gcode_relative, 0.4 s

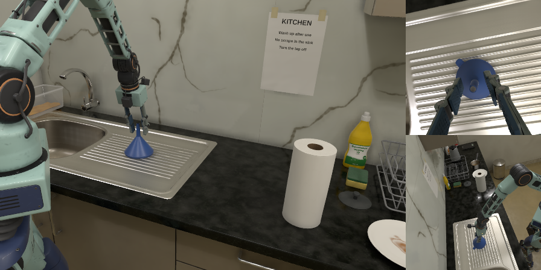R 410 444 102, 17 20 -96, 76 -64 0, 45. Camera 147 -717 594, 39 83 -40, 91 -41 4

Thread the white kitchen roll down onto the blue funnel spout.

G91 G1 X-0.8 Y-1.2 Z11.5 A0.0 B0.0 C0.0 S45.3
